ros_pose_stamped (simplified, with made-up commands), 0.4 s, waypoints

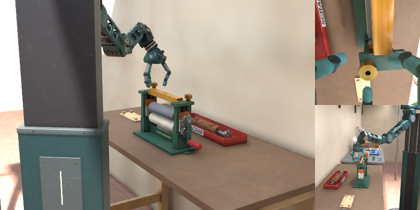R 618 -197 240, 0 0 -100, -2 100 0, 75, tips 0 -46 152, 40 23 152, -40 23 153. Base. Camera -1183 -337 574, 97 7 -24, 7 -100 1
pose: {position: {x: 0.6182, y: -0.1967, z: 0.2396}, orientation: {x: 0.011, y: -1.000, z: -0.001, w: 0.001}}
gripper: {position: 0.0753}
thumb: {thumb_x: 0.0000, thumb_y: -0.0461, thumb_z: 0.1524}
index: {index_x: 0.0399, index_y: 0.0230, index_z: 0.1521}
middle: {middle_x: -0.0395, middle_y: 0.0228, middle_z: 0.1527}
base: {forward: 0.0000, left: 0.0000, turn_left: 0.000}

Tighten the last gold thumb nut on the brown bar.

pose: {position: {x: 0.5980, y: -0.2110, z: 0.2396}, orientation: {x: 0.011, y: -1.000, z: -0.001, w: 0.002}}
gripper: {position: 0.0757}
thumb: {thumb_x: 0.0000, thumb_y: -0.0463, thumb_z: 0.1524}
index: {index_x: 0.0395, index_y: 0.0226, index_z: 0.1523}
middle: {middle_x: -0.0398, middle_y: 0.0232, middle_z: 0.1527}
